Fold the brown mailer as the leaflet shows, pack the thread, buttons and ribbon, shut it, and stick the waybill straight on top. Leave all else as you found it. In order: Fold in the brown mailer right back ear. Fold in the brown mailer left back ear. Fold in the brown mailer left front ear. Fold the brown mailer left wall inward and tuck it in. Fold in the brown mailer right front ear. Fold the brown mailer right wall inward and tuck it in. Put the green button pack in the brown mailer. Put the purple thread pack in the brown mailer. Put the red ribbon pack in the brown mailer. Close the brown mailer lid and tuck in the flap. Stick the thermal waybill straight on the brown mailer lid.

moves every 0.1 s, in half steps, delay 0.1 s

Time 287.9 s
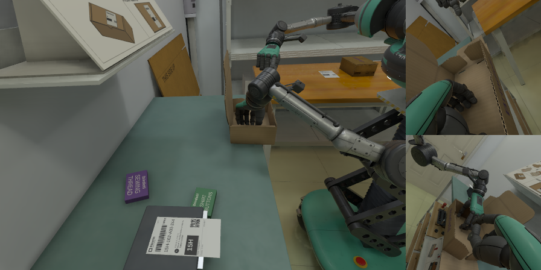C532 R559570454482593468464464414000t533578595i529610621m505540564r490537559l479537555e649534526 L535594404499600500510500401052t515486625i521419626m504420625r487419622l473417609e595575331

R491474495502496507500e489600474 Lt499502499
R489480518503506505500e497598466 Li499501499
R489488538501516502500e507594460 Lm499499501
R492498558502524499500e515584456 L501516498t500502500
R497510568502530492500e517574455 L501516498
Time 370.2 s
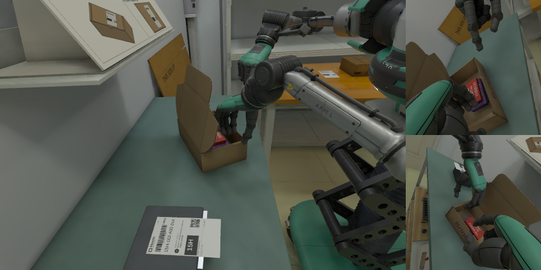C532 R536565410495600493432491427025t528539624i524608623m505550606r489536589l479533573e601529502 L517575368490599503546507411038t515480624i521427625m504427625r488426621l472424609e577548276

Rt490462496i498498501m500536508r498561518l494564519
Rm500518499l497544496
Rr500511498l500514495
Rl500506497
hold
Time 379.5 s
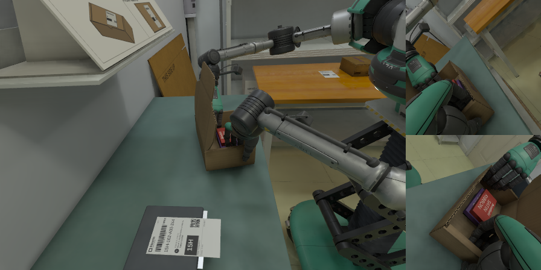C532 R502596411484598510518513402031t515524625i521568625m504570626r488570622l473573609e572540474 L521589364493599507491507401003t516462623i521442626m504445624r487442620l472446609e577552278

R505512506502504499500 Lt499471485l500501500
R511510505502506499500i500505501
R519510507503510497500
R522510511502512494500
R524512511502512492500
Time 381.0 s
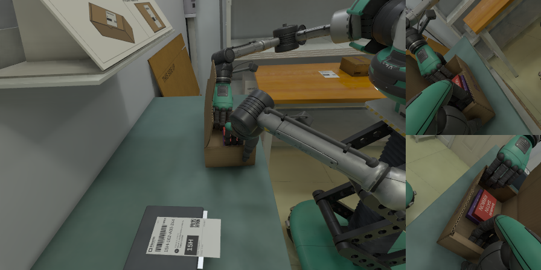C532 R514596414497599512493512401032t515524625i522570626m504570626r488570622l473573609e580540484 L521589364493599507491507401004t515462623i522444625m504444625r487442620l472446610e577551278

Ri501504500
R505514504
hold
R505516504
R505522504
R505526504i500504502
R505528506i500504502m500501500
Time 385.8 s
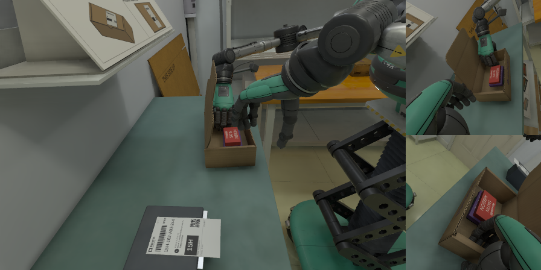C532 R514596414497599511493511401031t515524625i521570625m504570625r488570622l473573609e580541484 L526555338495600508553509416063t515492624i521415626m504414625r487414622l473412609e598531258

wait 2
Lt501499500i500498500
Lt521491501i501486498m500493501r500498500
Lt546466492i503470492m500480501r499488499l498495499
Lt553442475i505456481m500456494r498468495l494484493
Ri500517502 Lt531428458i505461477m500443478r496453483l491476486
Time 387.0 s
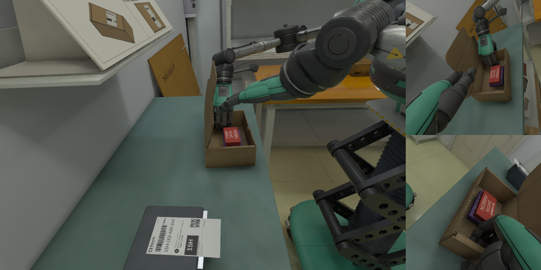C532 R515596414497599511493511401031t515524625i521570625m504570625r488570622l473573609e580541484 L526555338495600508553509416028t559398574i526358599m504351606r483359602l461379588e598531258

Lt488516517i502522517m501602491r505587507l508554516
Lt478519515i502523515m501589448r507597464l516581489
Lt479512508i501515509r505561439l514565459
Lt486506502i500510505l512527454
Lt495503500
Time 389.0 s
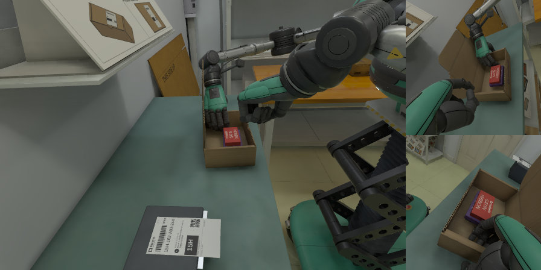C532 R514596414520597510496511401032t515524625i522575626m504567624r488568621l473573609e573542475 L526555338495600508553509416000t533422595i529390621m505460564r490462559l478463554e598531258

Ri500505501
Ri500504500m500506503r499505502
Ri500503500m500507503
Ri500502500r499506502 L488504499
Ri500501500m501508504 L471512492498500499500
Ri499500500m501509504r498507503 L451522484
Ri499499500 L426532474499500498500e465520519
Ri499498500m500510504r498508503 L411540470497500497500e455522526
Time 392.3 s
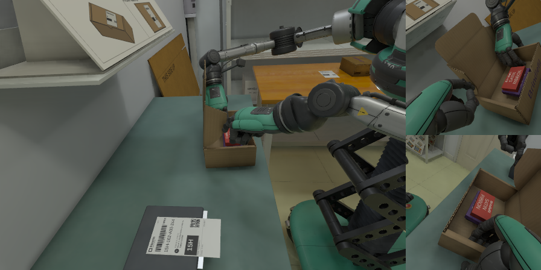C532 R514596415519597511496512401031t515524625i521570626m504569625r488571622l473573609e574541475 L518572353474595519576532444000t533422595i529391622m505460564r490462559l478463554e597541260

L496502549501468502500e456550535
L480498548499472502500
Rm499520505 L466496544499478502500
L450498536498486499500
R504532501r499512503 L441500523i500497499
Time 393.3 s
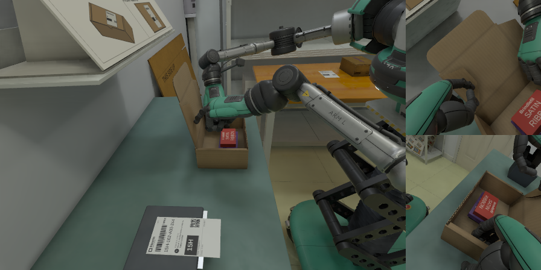C532 R514595415520597510495511401033t515524625i521570626m504573626r487575623l473573609e574541475 L501573366468594513586534463000t533422595i530390621m505460564r490462559l478463554e579555278

Rm499514504r499506501 L497504497
Rr499505501 L521494492i498498500
Rm500513504r500504501 L539484486i498499500
Rm500512504r500503501 L548476478501504498500e529470458
L547472468501512498500
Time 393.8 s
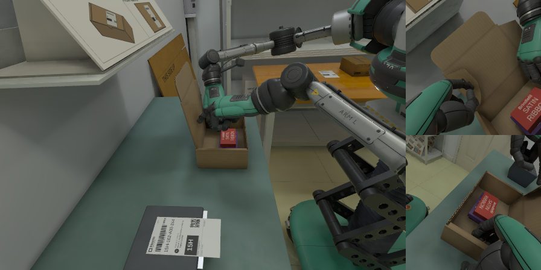C532 R513595415520597510495511401033t515524625i521570626m504573626r487574622l473573609e574541475 L508569363468594514586534462000t533422595i528389621m505460564r490462559l478463554e583552273

Rm500512504r500502501 L530470455499524498500i500499500
Rm500511504 L513472448497532495500i501500500
Rr500501501 L504474445498534493500i501501500
Rm500511504 L501476446496534491500
Rr499501501 L498480456496528493500
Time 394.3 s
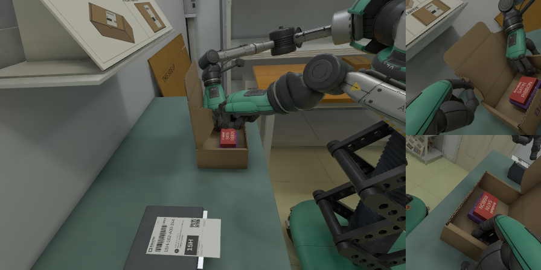C532 R513595414520597510496511401032t515524625i521570626m504572626r488573622l473573609e573541475 L514562349477596518574529439000t533422595i528390621m505460564r490462559l478463554e595538260

Rm499511504r499500500 L498486472497518495500
Rm499510504 L497494489499508496500
hold
Rm500510504r500500501 L496502501
Rr500500501 L496502501500500500500
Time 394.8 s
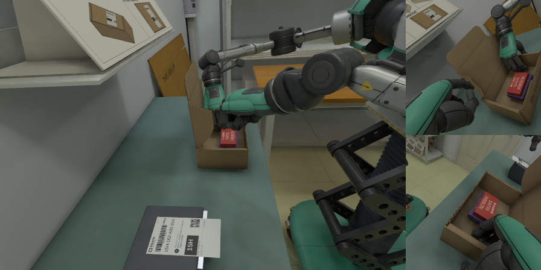C532 R513596414520597510496511401031t515524625i521570626m504571625r487572622l473573609e573541475 L514560345480596519569527433000t533422595i528390621m505460564r490462559l478463554e596535259

Rr500499501
Lt500501500
Lt500510511i499501501m500501506r500501502
R507534510m500510504r500499500 Lt496535527i496502502m500496531r500504518l502504507
Lt490563530i494504503m500473553r499487549l501499532
Lt486575517i494504502m499441551r497446559l497472552
Rr500498500 Lt486556503m499445528r498430540l491434540
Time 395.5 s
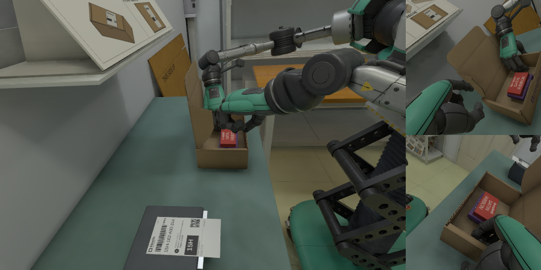C532 R513596414520597510496511401031t515524625i521570626m504570625r487572622l473573609e573542475 L514560345480596519569527433033t527468625i524392623m505447609r489461596l480467576e596535259

Lt491531496m499466507r499446512l493436514
Lm500482499l498461494
Lr500492498l500488494
Lr500497499l500494497
Rm501510505 L499504504498502499500t500496501i500509501m500506500r500503500l500505502
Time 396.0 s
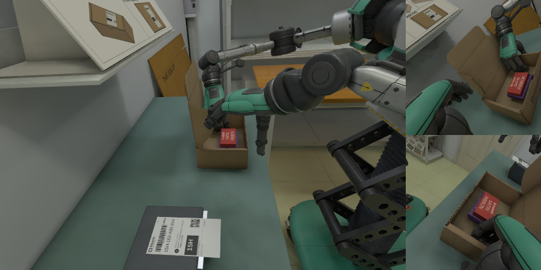C532 R513596414520597510496511401031t515524625i521570626m504570625r487571621l473573609e573542475 L514560345480596519569527433096t515512623i521394624m504394625r488394622l472399604e596535259

Rr501498501 L504508507494512498500t500491501i500514501m500512500r500510500l500510505
L511512514490522499500t500487501i500515501m500513500r500512500l500508504
R507534510m500510505r500498501 L519518520485532500500t500488500i500513500m500512500r500512500l501505502
Rr500498500 L523524528482540499500t500489500i500513500m500512500r500512500l501508502
L522526533480544498500t500489500i500512500m500512500r500512500l500511501
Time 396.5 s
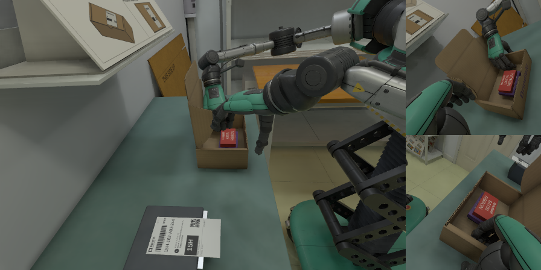C532 R513596414520598510496511401031t515524625i521570626m504570625r488570622l473573609e573542475 L518563348483598513555520419070t515497624i521414625m504410625r488409622l472408608e593538261

L515528535479544500500t500488500i500512500m500512500r500512500l500513500
L506528537477544500500t500489500i500512500m500512500r500512500l500511500
L495528538478542498500t500490500i500505500m500512500r500512500l500511500
Rm499511505 L486528540480542498500t500490500i500505500m500505500r500507500l500505500
Rr499500500 L482528534482540499500t500492500m500505500r500505500l500504500
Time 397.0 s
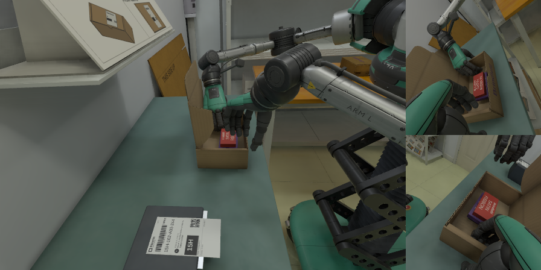C532 R513596414520597510496511401031t515524625i521570626m504570625r488569622l473573609e573542475 L521571357486599499517501401036t515480625i521430625m504429625r488428622l472428609e579544273

Rr499501500 L482520526485530500500t500496499i500505500m500502500r500503500
L485512516490518499500t500500499i500501500m499500500r500501500l500501500
L491508508494508500500t500496499i500502500m500501500r500501500l500501500
Rr500501500 Lt501484496i500507498m500504499
Rm500511505r500502500 L498502501500500500500t500499501i500499500m500501500
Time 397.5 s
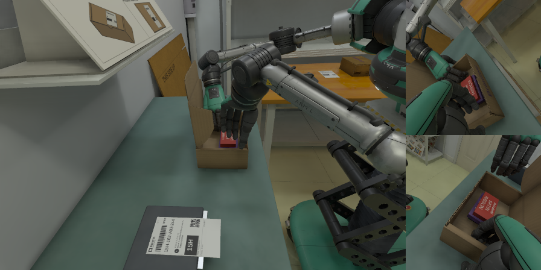C532 R513596414520597510496511401031t515524625i521570626m504570625r487569622l473573609e573542475 L518574361485599491497491400025t515473624i521434625m504432625r488431622l472430609e572545280

hold
hold
Rr501501500
hold
hold
hold
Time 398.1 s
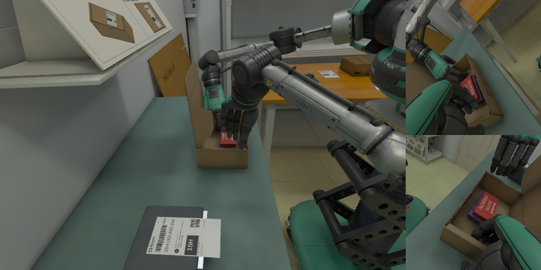C532 R513596414520597510496511401031t515524625i521570626m504570625r488571621l473573609e573542475 L518574361485599492497491400026t515473625i521433625m504432625r488432622l472430609e572546279

Rr499500500 L496502501
L496506501501500498500
L496516501e501498498
Rr500499500 L495532503499500498500
L493544502499500496500
L493550502500500494500
Rm499512505 L491550502500500494500
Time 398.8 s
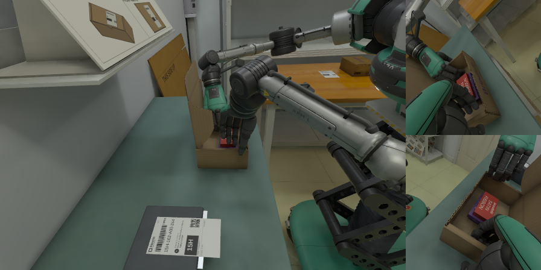C532 R513596414520597510496511401031t515524625i521570626m504570625r487570621l473573609e573542475 L517582361488599491497491400026t515473625i521433625m504432625r488432622l472430609e573548280

L491548502500498492500
L491544502500498492500
Rr500501500 L493534502500500492500
L495524503500500494500
Rm500512505
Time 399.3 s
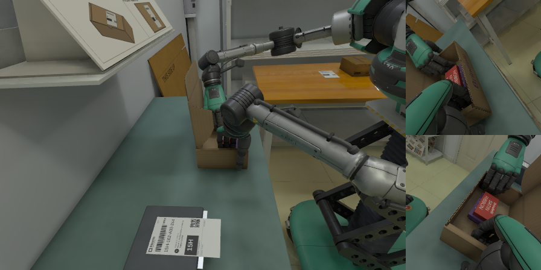C532 R513596414520597510496511401031t515524625i521570626m504570625r487570621l473573609e573542475 L516593361495600492497492400026t515473625i521433625m504432625r488432622l472430609e572551283

hold
L496502501
Rr500500501
L498504501
L498508501
L498514501
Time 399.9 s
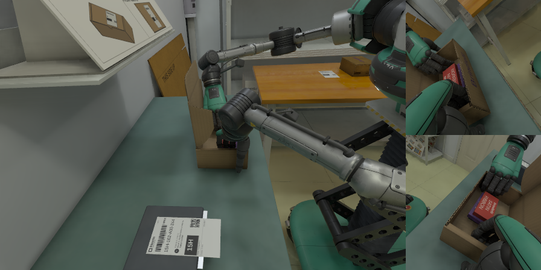C532 R513596414520597510496511401031t515524625i521570626m504570625r487570622l473573609e573542475 L516594361496600492497492400026t515473625i521433625m504432625r488432622l472430609e573552283

L498518501
L496518499
Li500497501
Rm500511506
hold
Li500496502
R507532510m500511505
R506528508506500493500 L497516497i500495502
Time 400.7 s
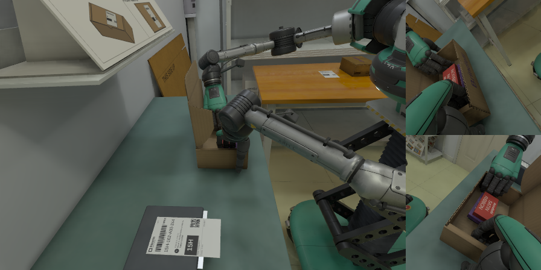C532 R514595414520597510496511401031t515524625i521570626m504571626r487570622l473573609e573542475 L516594362496600493497493400025t515473625i521435625m504433625r488432622l472430609e573552283

R506522508506500495500 L499514498i500494502
R510516507503498497500 L503512497498500499500
R515512504502498499500r500500499 L507512498i500493502
R523512500m501508504 L517512499499500498500
R527512500m501508503 L523512498i501493501
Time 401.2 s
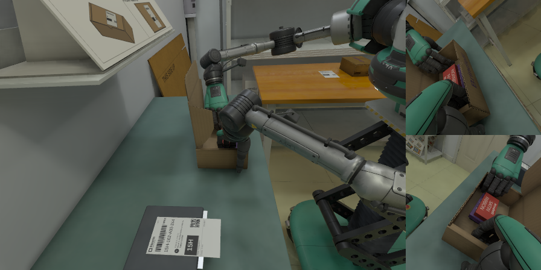C532 R515595414518598510496511401032t515524625i521570626m503573628r487570621l473573609e575542478 L518594362496600493497493400025t515473625i520435626m504432625r488432622l472430609e574552281

R523514500m501507502 L521512498
R516514501m501506501 L515512498498500499500i502493501
R512514501
Rm501505501 L504512499
Rm500504501
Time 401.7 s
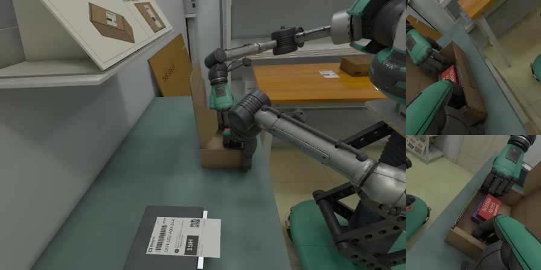C532 R519595414519598510496511401033t515524625i521570626m504573627r487570621l473573609e577542480 L521594361496600493497493400026t515473625i521432626m504432625r488432622l472430609e575552280

Rm500503501
hold
Rm500502501 L501518498
L502524499
Rm500501501 L502528499i500496501
L501530496
Rm500500501
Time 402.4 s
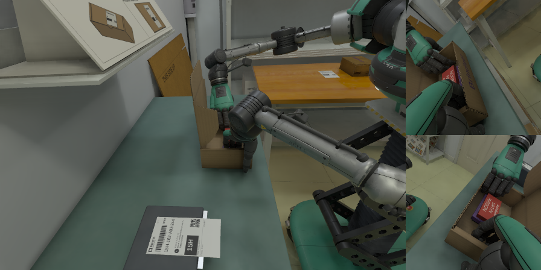C532 R519595414519598510496511401033t515524625i521570626m504573626r487570621l473573609e577542479 L521594362496600495497494400025t515473625i521434625m504432625r488432622l472430609e575552280

Rm500499500 Li500494502
Li500493502
R499510502m500498500
R499508502t500499500i500502500m500500501r500502500l500501500
R501504504m500500501 L502532494
R505496506504502501500
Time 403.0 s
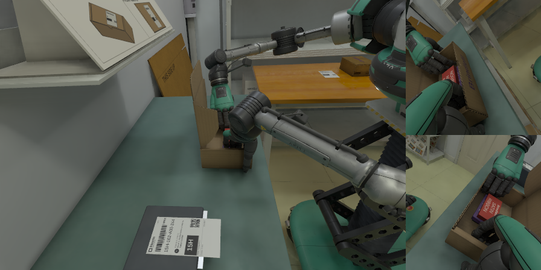C532 R519595414519598510496511401033t515523625i521571626m504572626r487572621l473573609e577542479 L521594362496600495497495400025t515473625i521434625m504433625r488432622l472430609e576552280

R510478503504504507500 Li500492503
R513456499503506511500m500500499 L500532494m500500501
R515438500497504516500e525472536 Li501490503
R513434506490504520500m500500499
R505442520479504521500 Li501489502
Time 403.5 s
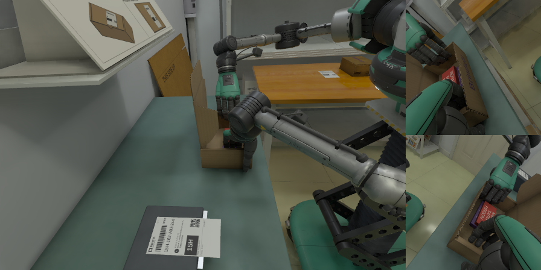C532 R523583415506599508490509401034t515523625i521572626m504572625r487572621l473574609e583537488 L521594362496600495497495400025t515473625i521435625m504433626r488432622l472430609e576552280

R494458536468506518500t500498500i500501500m500501500r500501500l500502500 Li500489502
R479476552459508513500 L502534494i500489502
R465490565454510509500 Li500488502
R457496571452512509500
R450498571451512511500 Lm500499500
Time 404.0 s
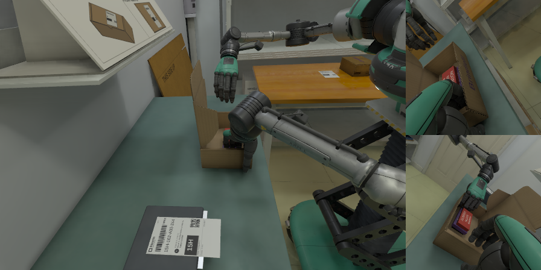C532 R517575428492595471483470406037t515521625i521572626m504573625r487573621l473576609e598540498 L521594362496600495497495400025t515473625i521435625m504433625r488432622l472430609e576552280

R443500567451512511500 Li500487503
R436500556452512509500e492534483
R425502543452512509500e470542466 Li501486503
R424502524455512510500e461554449
R440506493467508507500e463552448 Li501485502
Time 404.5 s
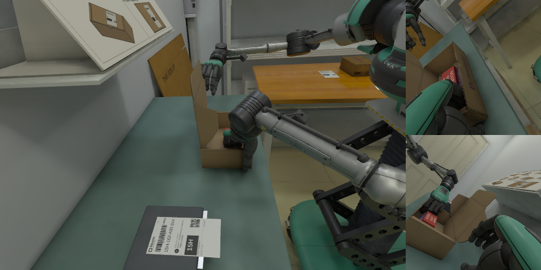C532 R500573440478573435479431431037t515521625i521572626m504573625r487573621l473576609e594551492 L521594362496600495497495400025t515473625i521435625m504432625r488432622l472430609e576552280

R461506470479506502500e477542458
R487506459489506501500e500536477
R509502461496506501500e525528499 Li500485503m500501500
R530502475500510500500 Li500485503
R541502487502514499500l500499500 Li500484503
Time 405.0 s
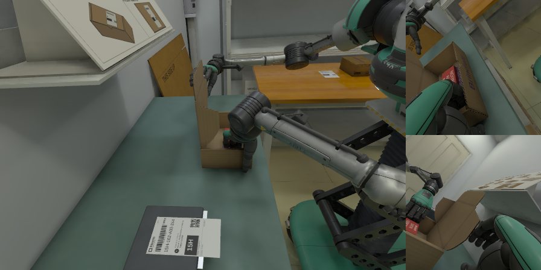C532 R499573431472565429476424439037t515521625i521572626m504573625r487573621l473576609e597560488 L521594362496600495497495400025t515473625i521434625m504433625r488432622l472430609e576552280

R545500488503520497500i500500499
R543502481503526497500t500502500i500498500r500497500l500497500
R538502476506532495500t500508498i500495499m500498499
R533500474508532494500t501517496i500491498m500496499 Li501483502
R525500478507526496500t502523493i500488497m500494498
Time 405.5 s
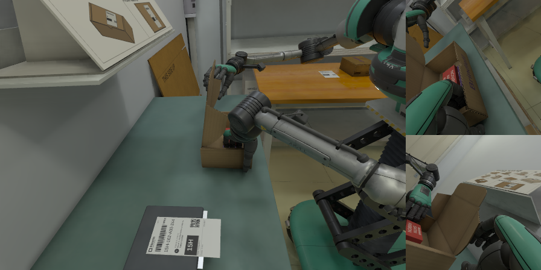C532 R510573427458570442458428444025t515529623i520567625m504571624r487571621l473573609e615555500 L521594362496600495497495400025t515473625i521434625m504433625r488432622l472430609e576552280

R515502484505518497500t500494502i501503501m500499501 Li501482502
R505502491t499487503i501507502
Ri501511502
Ri501508501
Ri501507501
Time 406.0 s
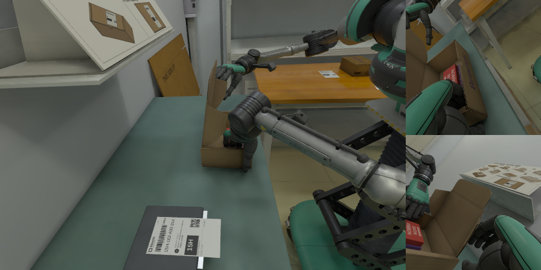C532 R512572426454571447453430447029t515525624i521569625m504570625r487570621l473573609e618551502 L521594362496600495497495400025t515473625i521433625m504433625r488432622l472430609e576552280

R499504498500502500500 Li500482503
R504506493500506500500
R512508489500512500500
R516510480500522500500
R518508474498528499500i500501501 Li500481502
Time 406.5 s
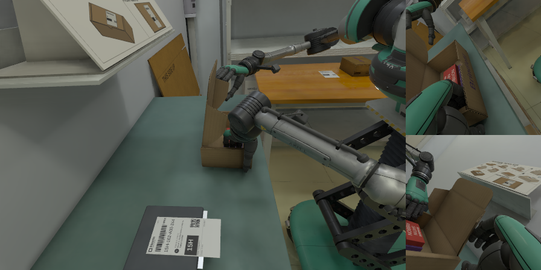C532 R515573424448571452448429452033t515524624i521574626m504570625r487570621l473573609e621547504 L521594362496600495497495400025t515473625i521434625m504433625r488432622l472430609e576552280

R511504476498526499500i500499500
R503500482500524500500i501498500
R499502483501524498500
R498504477501528498500i501499500 Li500481502
R498504470502532499500
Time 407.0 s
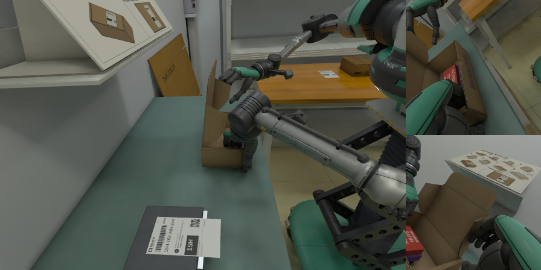C532 R517573419437570466438429468031t515524624i521571626m504570625r487570621l473573609e616537506 L521594362496600495497495400025t515473625i521433625m504433625r488432622l472430609e576552280

R494504465502534499500
R492504464501532498500
R490502470501526498500
R490502478502520499500
hold
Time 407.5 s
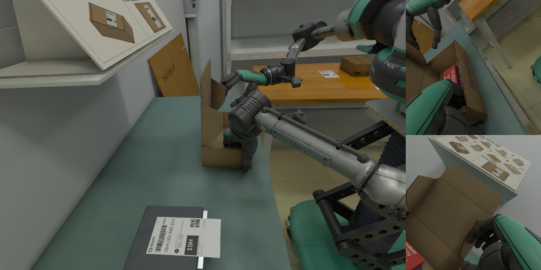C532 R516573412431571484431429485031t515524624i521570626m504570625r487570621l473573609e604544500 L521594362496600495497495400025t515473625i521433625m504433625r488432622l472430609e576552280

Li500480502
R494502498500500500500i500500499
hold
hold
hold
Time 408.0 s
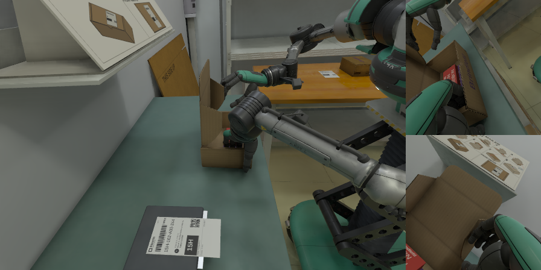C532 R516573412431571485431429486030t515524624i521569625m504570625r487570621l473573609e603545499 L521594362496600495497495400026t515473625i521433625m504433625r488432622l472430609e576552280

R494504498
R490502493501504498500i501502501
R480502484501510498500
R465500475500514500500
R452498472500516500500
R445500476500514500500
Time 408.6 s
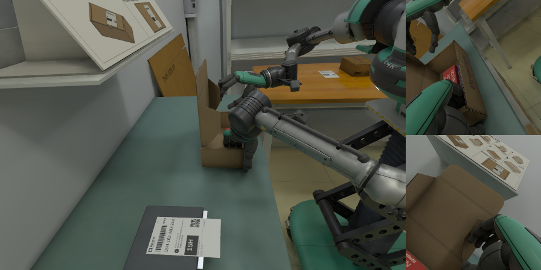C532 R511572408430571491430429492031t515524624i521570625m504570625r487570621l473573609e595550493 L521594362496600495497495400026t515473625i521433625m504433625r488432622l472430609e576552280

R444502486
R454504495
R465504500i500502501 Li501481501
R480504503
R497504503m500501500
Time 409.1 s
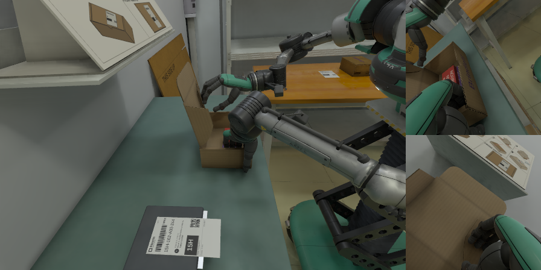C532 R501572406429571494430429495030t515524624i522569625m504569625r487570621l473573609e589551488 L521594362496600495497495400026t515473625i521432625m504433625r488432622l472430609e576552280

R519500507501498498500i499503500 Li501482502
R541494516501494498500i499503500
R549490525500488500500 Li501483503m500499500
R543490531500478500500
R531490536500470500500
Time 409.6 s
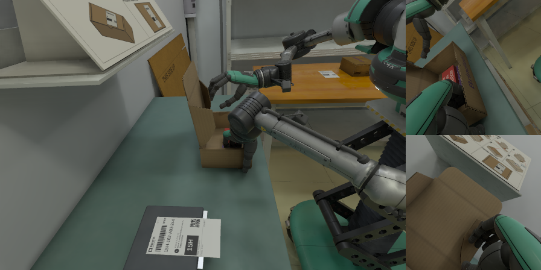C532 R510570409430571489430429490031t515524624i521571626m504570625r487570621l473573609e599546497 L521594362496600495497495400026t515473625i521431625m504433625r488432622l472430609e576552280

R522490540500466500500i501500500 Li501483503
R517490540501464498500i500499500
R515492542501462498500 Li501483502
R512494537498466499500i500499500
R508498529498474499500
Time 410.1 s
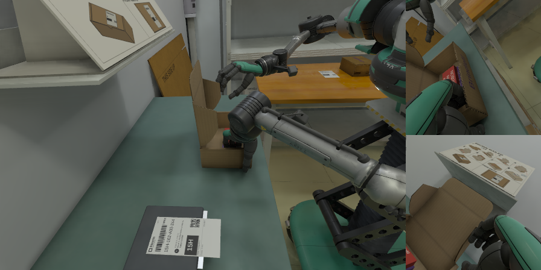C532 R517567419437571468437429468031t515524624i521571626m504570625r487570621l473573609e618534507 L521594362496600495497495400026t515473625i521432626m504432625r488432622l472430609e576552280

R505500518501484498500
R500502508 Li501484502
hold
hold
hold
R494504500
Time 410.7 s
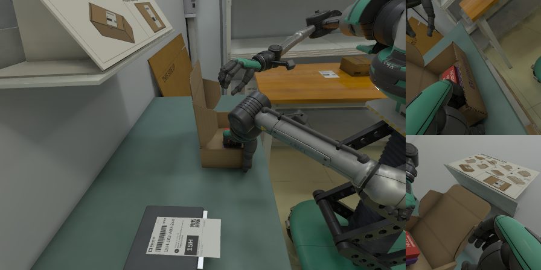C532 R518567422440571462440429462031t515524624i521570626m504570625r487570621l473573609e621532508 L521594362496600495497495400026t515473625i521432626m504432625r488432622l472430609e576552280

R492506500
R492506500
hold
hold
R497496497501492498500t500497501i500502500m500503500r500503500l500502500
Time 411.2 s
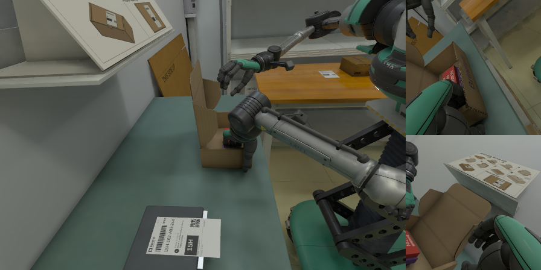C532 R518567422441571462440429462031t515524624i521570626m504570625r487570621l473573609e620533508 L521594362496600495497495400026t515473625i521432626m504432625r488432622l472430609e576552280

R500492494504486495500
R502490494506482493500t500498500m500502500 Li501485501
R502486492504480495500
R505484491504480495500
R505484491504480495500
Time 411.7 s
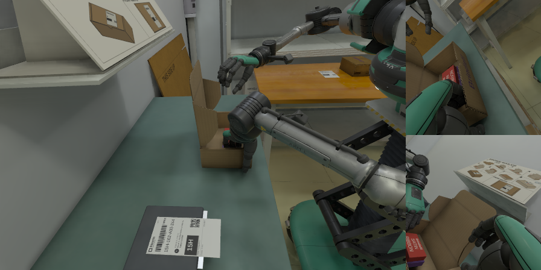C532 R520564420451575456444434450036t515521624i521572626m504573625r487573621l473575609e619527508 L521594362496600495497495400026t515473625i521432624m504432625r488432622l472430609e576552280

R501482490506480493500 Li500485503
R501484488507482492500
R498478485507486492500t500497500i500503500m500502500r500502500l500503500 Li500486503m500500501
R495474480510492488500
R493470475512498487500m500502500
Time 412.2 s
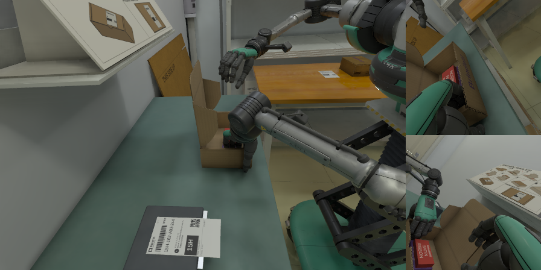C532 R521558416463581455448442438040t515519624i521574626m504574625r487575621l473577609e613513506 L521594362496600495497495400026t515473625i521433625m504433625r488432622l472430609e576552280

R488466476514502487500e472414473 Li501485503
R489464474514504487500e477412466
R487464473515506485500e478414460
R485464473515508485500t500499500i500501500m500501500r500502500l500501500e479422457 Lm500500499
R483464472512512487500t500497500i500502500m500503500r500503500l500503500e482428453
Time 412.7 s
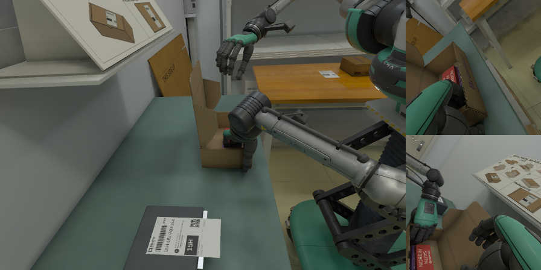C532 R519549411471590468439457434042t515518624i521575626m504575625r487576621l473578609e606491497 L521594362496600495497495400026t515473625i521433626m504432626r488432622l472430609e576552280

R483466472509518490500e487430451
R481470472507522492500e490436449
R479472473504526493500e493438446
R478474475502530494500e490458455
R475472472501534496500e482482470 Li501485502
